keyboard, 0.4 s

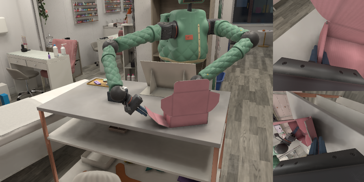R 29 597 1169, 73 67 10, -67 74 -9, 6. L 373 645 1204, 8 84 -53, -99 0 -15, 9. Base. Camera 671, -2 36 93, 100 4 0

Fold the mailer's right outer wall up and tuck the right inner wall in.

R> d43 r22 w6 l2 z68 L> x2
